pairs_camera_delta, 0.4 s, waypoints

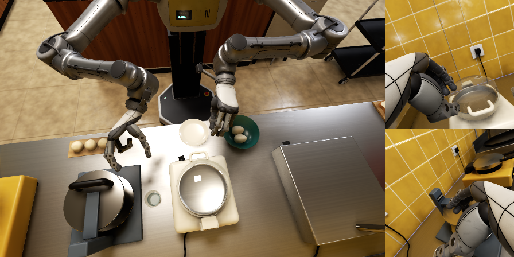R -178 93 538, 32 93 15, -91 35 -21, 75, tips 11 5 134, 25 97 136, 6 97 135, -11 43 71. L 71 2 597, -25 86 46, -25 -51 82, 21, tips 15 -31 133, 25 -69 135, 7 -69 134, -10 -43 71. Camera 778, 4 -43 -90

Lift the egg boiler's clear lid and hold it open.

R: position x=+5 y=+28 z=+18 rotation rx=+0.1 ry=+0.3 rz=+0.4 grip=+1 thumb thumb_x=+0 thumb_y=+1 thumb_z=+0 index index_x=+0 index_y=-1 index_z=+0 middle middle_x=+0 middle_y=-1 middle_z=+0 ring ring_x=+0 ring_y=+0 ring_z=-1 | L: position x=-18 y=+22 z=+24 rotation rx=+0.3 ry=+7.0 rz=-0.6 grip=-2 thumb thumb_x=+0 thumb_y=-1 thumb_z=+1 index index_x=+0 index_y=-1 index_z=+0 middle middle_x=+0 middle_y=-1 middle_z=+1 ring ring_x=+0 ring_y=+0 ring_z=+0
